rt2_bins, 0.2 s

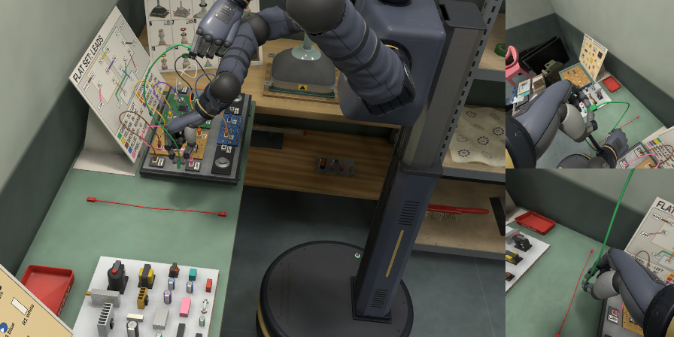R 519 151 935, 1 32 -95, 100 -1 1, 0, tips 15 36 124, 17 54 125, 6 44 69, -10 40 61, -21 40 55. L 474 178 1254, 40 -10 -91, -17 -98 3, 2, tips 18 -34 107, 18 -57 107, 7 -45 62, -10 -43 56, -22 -42 51. Base. Camera 308 1279 1899, 1 -76 -65, -99 -8 7

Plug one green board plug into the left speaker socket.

0 100 97 131 128 128 126 255 128 128 128 128 128 128 128 128 127 128 128 127 128 128 128 124 115 90 120 132 92 255 128 128 128 128 128 128 128 128 128 128 128 128 128 128 128 128 128 128
